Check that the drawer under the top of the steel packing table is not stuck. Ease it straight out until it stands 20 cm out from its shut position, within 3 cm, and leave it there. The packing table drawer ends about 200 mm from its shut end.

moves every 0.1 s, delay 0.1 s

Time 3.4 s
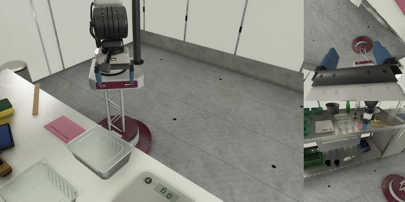C535 R475603422500600500400500490094e450469552

hold
R502501499499499502500
R504503498497498505500
R509508496495497510500
R515513493492495514500
R518516492491494515500
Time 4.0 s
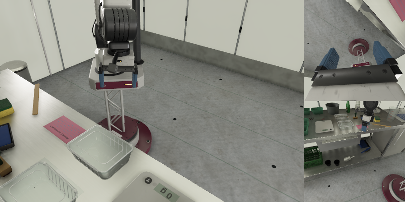C535 R479606420486599493402485486094e454470550

R519516492491494516500
R520517491491494516500
R520518491491494516500
R519518491491495516500
R518519491491495516500
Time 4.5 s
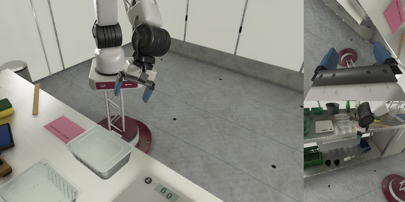C535 R489615415460588475413455481094e464476543

R517519491490494516500
R517518490490494516500
R517520489491494516500
R516520489491494516460
R516519488491494516460
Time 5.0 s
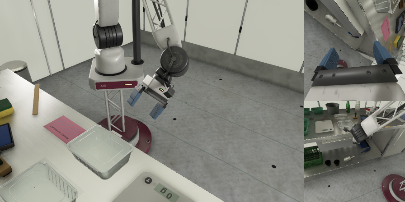C535 R498626409440567456433428482094e477485533

R515519487491494516460
R515519486491494516500
R514519485491494516463
R513519484491494516500
R511519483491494516500
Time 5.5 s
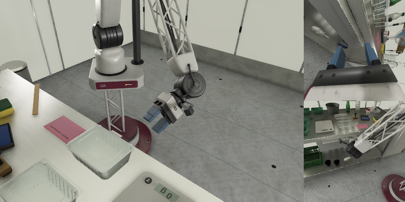C535 R506636401429538441460409489046e489499521

R510519482491494516500
R510517480490494516500
R509518479491494516500
R507517478491494517500
R505514479491494517500
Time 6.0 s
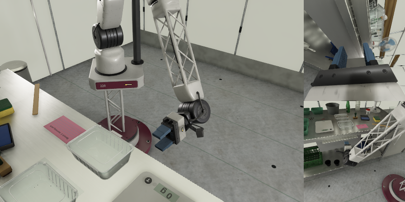C535 R510645390430506429490401502046e498517506

R504512481491494516500
R503509484492494514500
R501506489494496511500
R500502495496498507500
hold
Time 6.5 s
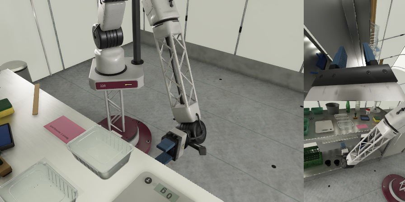C535 R511649383437481425512402514046e501529497

R500500500
hold
hold
R497498497497499502500
R493497491493499505500
R489496486490500508500
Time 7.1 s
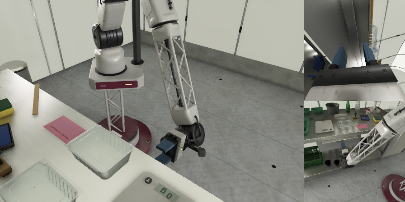C535 R510649381439475425516403519046e500531495

R485493482488500509500
R484493481490500508500
R487493483494500505460
R490495488497500502460
R494497493499500501460
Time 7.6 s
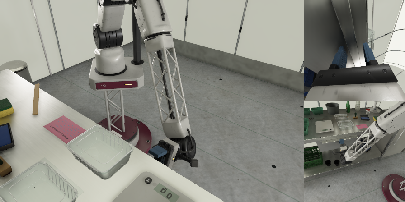C535 R503645373442458430526409533046e495537488

hold
R499499499
R500499500500500500467
R500500499
hold
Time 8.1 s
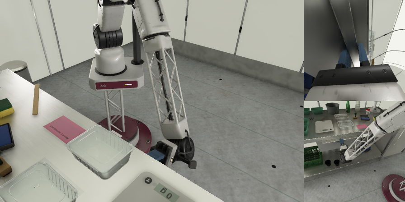C535 R502645372442457430527410533023e494537487

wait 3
R501500501
R504500504
R508500510
R513500516
R518500522
R521500526
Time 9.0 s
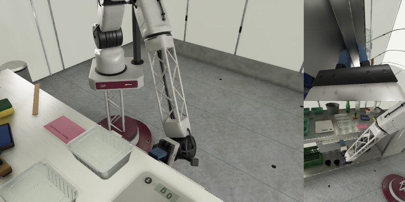C535 R506645377442457431527410533023e497536490

R523500529
R525500531
R526500532
R525500531
R525500531
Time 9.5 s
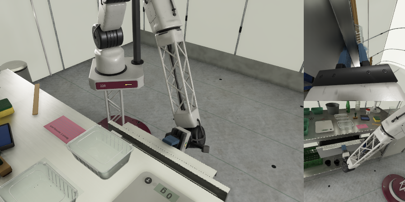C535 R519645392442457431527410533023e505533497

R525500531
R525500531
R525500531
R522500527
R517500521
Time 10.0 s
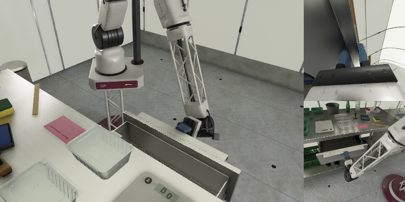C535 R531645407442457431527410533023e513531506

R512500514
R508500509
R505500505
hold
hold
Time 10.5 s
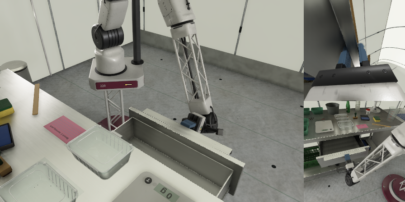C535 R534645411442457431527410533023e515531508

hold
R500500500500500500500
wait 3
R500500500500500500500
hold
hold
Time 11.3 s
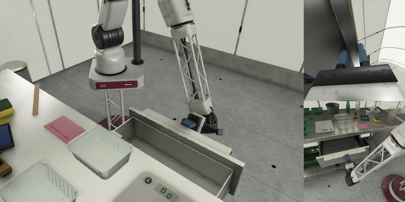C535 R534645411443456431528410534023e515531507

hold
R500500500501500499523
hold
hold
hold
hold
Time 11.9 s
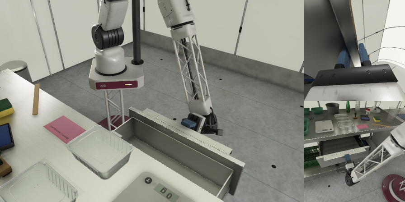C535 R534645411443455431528410534042e515531507

hold
R501501501
R505503506502500499500
R512505514502500499540
R521506525500500499540
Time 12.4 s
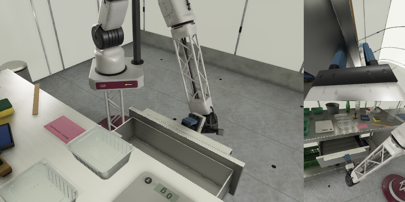C535 R536646413442458430527409533046e517531509

R526507533500500500540
R529505537500500500540
R527503535500500500540
R520501526500500500531
R513500515
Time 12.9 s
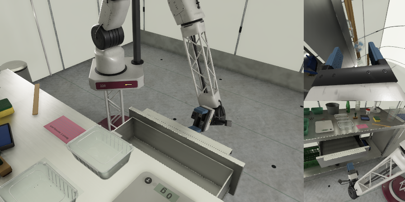C535 R550648430442458430527409533085e527532518

R506500507
hold
hold
hold
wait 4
R499500499
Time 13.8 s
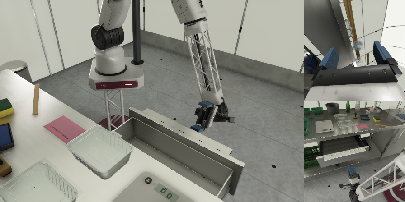C535 R552648432442458430527409533094e528532520

hold
hold
hold
hold
hold
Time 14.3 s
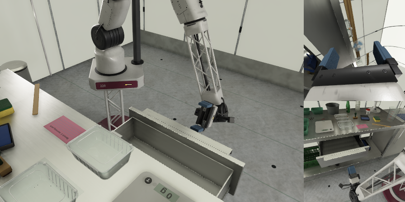C535 R552648432442458430527409533094e528532519

hold
hold
hold
hold
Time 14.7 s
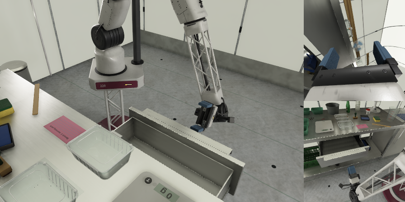C535 R552648432442458430527409533094e528532519

hold
hold
hold
hold
hold
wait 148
done
